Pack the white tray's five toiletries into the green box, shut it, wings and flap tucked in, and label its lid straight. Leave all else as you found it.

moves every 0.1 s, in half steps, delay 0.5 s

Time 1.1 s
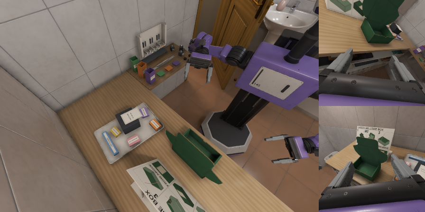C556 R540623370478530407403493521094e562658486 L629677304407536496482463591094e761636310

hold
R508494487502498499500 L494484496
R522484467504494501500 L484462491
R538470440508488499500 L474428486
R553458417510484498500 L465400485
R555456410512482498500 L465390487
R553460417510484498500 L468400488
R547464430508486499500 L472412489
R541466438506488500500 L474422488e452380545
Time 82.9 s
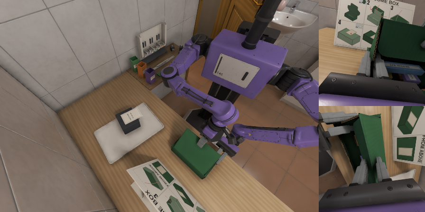C556 R546672311473593474433463436025e510637390 L563686293427512432432500573016e652618302

L549492546
R497506499 L558490554
R498510501496500506500 L556492550
R502516506490500512500 L545494541
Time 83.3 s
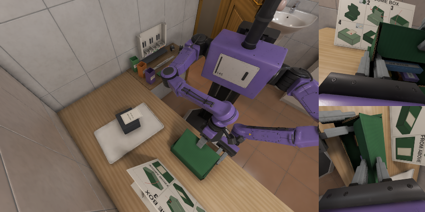C556 R546672311472592473433461436025e510637390 L564686294428512432432500573016e652618302

R507524508483500519500 L528496524
R511530513478500523500 L513498512
R513534512473500527500
R513536512472500529500
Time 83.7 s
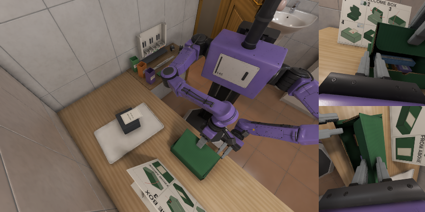C556 R546672311472592473433461437025e510637390 L573685302427512432432500573016e657617302

R513536512472500529500
R510536511472500529500
R510532509475500526500
R507528508480500522500
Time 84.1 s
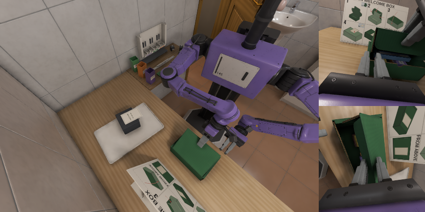C556 R548677313459582461440443443025e509639391 L576684305427512432432501573016e659618302

R504522505485500516500e509508495
R503516503490500512500
hold
R501504502
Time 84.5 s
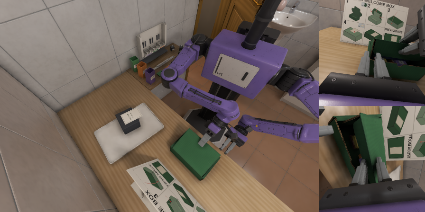C556 R550682314448569450449428453025e510639390 L576684305427512432432500573016e659618302

hold
hold
R501500502506500494496
R501500504512500487510
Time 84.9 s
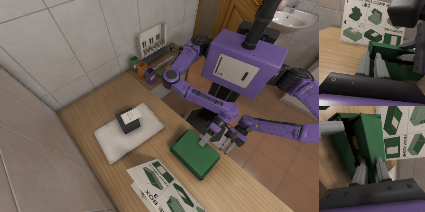C556 R550685315442561445456421458025e512640390 L576684305427512432432501573016e659618302

R501500504522500477500
R504502505527500473505
R506502506529500468500
R509504507529500468505
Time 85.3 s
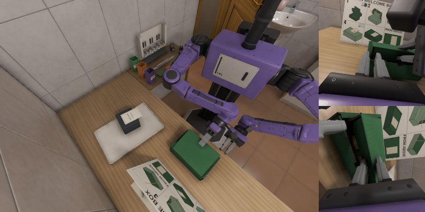C556 R550685315443561446455421458026e512640390 L576684305427512432432500573016e659618302

R509504507528500471500
R510506509523500477511
R510510509515500484500
R510514511
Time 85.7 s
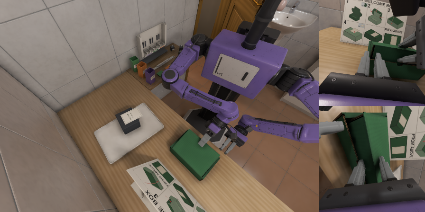C556 R551685316452575455445434448038e510642391 L576684305427512432432500573016e659618302

R510524509
R510530509501500497500
R506534506e506526504
R504532505e506526504
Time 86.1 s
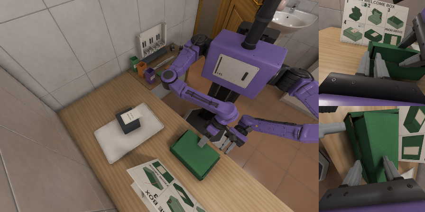C556 R553686317464587466437451440055e510644392 L576684305427512432432500573016e659618302

R503530503e506524504
R501526502
R501522502
R501518502
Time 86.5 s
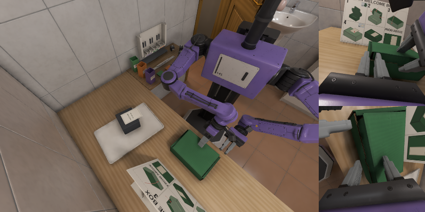C556 R554690318466588467436452440055e510646392 L576684305427512432432500573016e659618302

R500512500
hold
R500506500502500499500
hold
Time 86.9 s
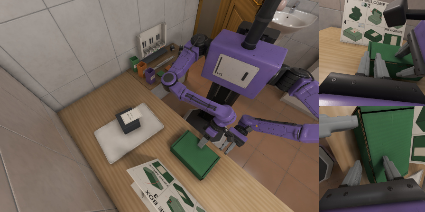C556 R554694319466588467436452440055e511650393 L576684305427512432432500573016e659618302

hold
R505480507
R505454515500500500500
R484432531496502506500
R454426549490504514500
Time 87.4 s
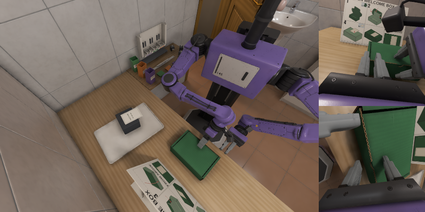C556 R554695319465588467436452440055e511650393 L576684305427512432432501573016e659618302

R419438563486506520500e435450549
R396450570482508526500e425458570
R383460570480510526500
R378464570479510529500
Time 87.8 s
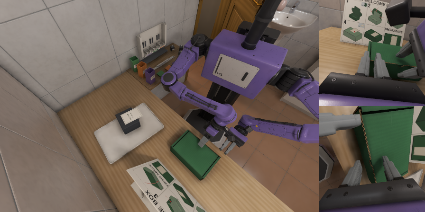C556 R554690321465587467437451440054e509646393 L576684305427512432432500573016e659618302

R375468565479510529500
R371470555479510531496
R364474543479510531500e454484602
R360478531477510532494
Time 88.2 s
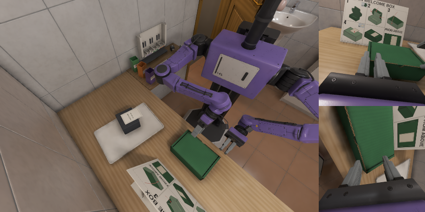C556 R540680331453579460441438448054e498639403 L576684305427512432432500573016e659618302

R360486531479508531500
R362492537479508529495
R367496550480508528500
R375498565480508526496e492510624
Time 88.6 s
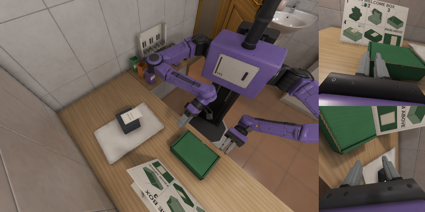C556 R518675341439564454451423459050e488634420 L576684305427512432432500573016e659618302

R387502581482508526500e500508630
R400504594481506524496e511506636
R419502600483506523500e519500629
R434504599486506520500e526496618
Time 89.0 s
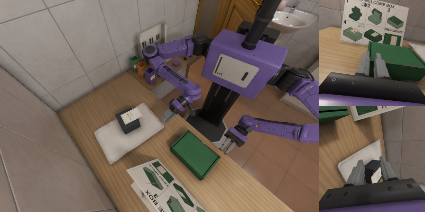C556 R495674346427547450463412472040e483634438 L576684305427512432432500573016e659618302

R454502585489506517500e526496595
R469502567492504513500
R483502540495502508500
hold
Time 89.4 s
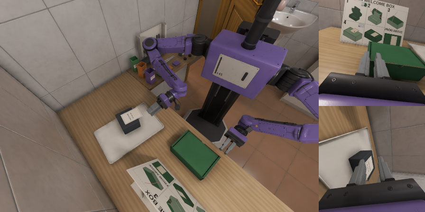C556 R478674361420531449474405483032e484635460 L576684305427512432432500573016e659618302

hold
hold
hold
R497520499
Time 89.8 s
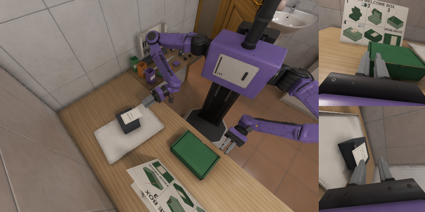C556 R471674373417521449482402489032e488634474 L576684305427512432432501573016e659618302

R496544499
R495566498500502500500
R490574495
R484562491
R478544487
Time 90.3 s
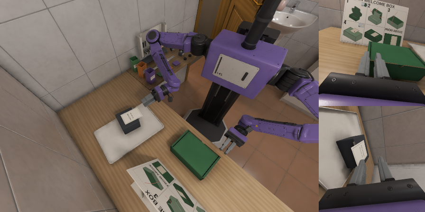C556 R471674373416521449483402489032e488634474 L576684305427512432432500573016e659618302

R473522484
R472510482
R470502483
R472500482
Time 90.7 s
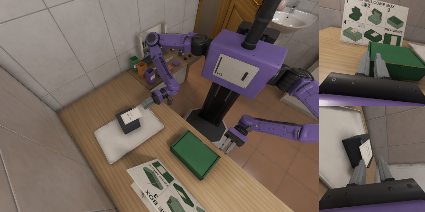C556 R470685373416521450482402489032e486637469 L576684305427512432432501573016e659618302

R476498485
R478498487
hold
hold
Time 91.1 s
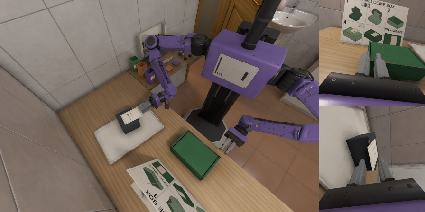C556 R465689370416520450483402489032e486638467 L576684305427512432432500573016e659618302

hold
R500500500
R500500500500500500468
hold
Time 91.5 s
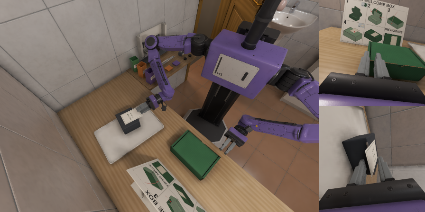C556 R461689367416520450483402489032e485638466 L576684305427512432432500573016e659618302

hold
hold
hold
hold
R495484498 L482490485501508496500
